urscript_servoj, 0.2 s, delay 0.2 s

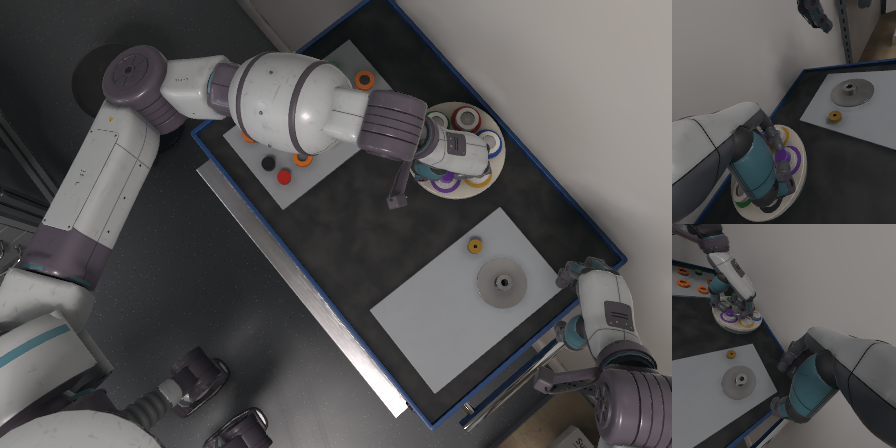R joints 144 57 -92 102 97 -65 12, 770 -225 155, 1 0 -100, 82 57 1, 46, tips 21 25 153, 34 92 155, 9 91 155. L joints 111 37 -60 102 68 -81 24, 794 51 54, 0 1 -100, -82 57 1, 8, tips 25 -37 132, 26 -76 135, 8 -56 79. Torso joints 332. Base. Camera 486 -25 1042, 10 13 -99, 77 -63 0
servoj([2.5091, 0.9980, -1.6072, 1.7771, 1.6857, -1.1400, 0.2035]) # right
rq_move(155) # right
set_thumb([0.021, 0.025, 0.153]) # right
set_index([0.034, 0.092, 0.155]) # right
set_middle([0.009, 0.091, 0.155]) # right
servoj([1.9359, 0.6384, -1.0527, 1.7799, 1.1838, -1.4056, 0.4269]) # left
rq_move(237) # left
set_thumb([0.025, -0.037, 0.132]) # left
set_index([0.026, -0.076, 0.135]) # left
set_middle([0.008, -0.056, 0.079]) # left
set_torso([0.332])
set_base([0.000, 0.000, 0.0000])

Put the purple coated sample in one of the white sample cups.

set_thumb([0.021, 0.024, 0.153]) # right
servoj([1.9382, 0.6360, -1.0498, 1.7738, 1.1926, -1.4066, 0.4143]) # left
rq_move(232) # left
set_thumb([0.025, -0.035, 0.133]) # left
set_index([0.026, -0.077, 0.135]) # left
set_middle([0.008, -0.055, 0.079]) # left
set_base([0.000, 0.000, -0.0002])
